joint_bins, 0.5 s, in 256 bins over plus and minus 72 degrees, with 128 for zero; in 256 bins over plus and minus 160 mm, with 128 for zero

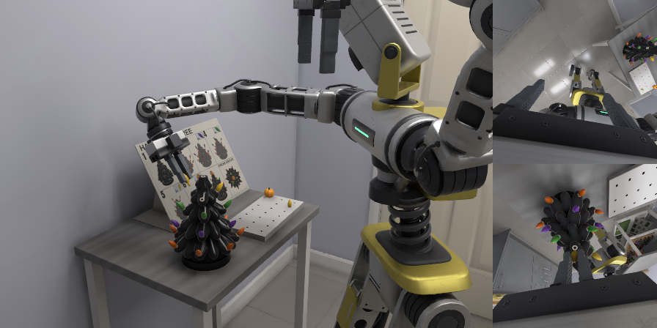R joints 91 39 -97 51 -58 107 -116, 488 -277 230, -44 36 -82, -73 -68 9, 12. L joints -8 146 55 89 -28 113 -133, 280 195 591, 0 0 -100, 0 -100 0, 110. Torso joints 464. Base. Camera 480 864 669, -13 -93 -34, -99 14 0

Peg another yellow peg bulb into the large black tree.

127 129 128 131 128 126 129 0 128 128 128 128 128 128 128 255 128 128 128 128
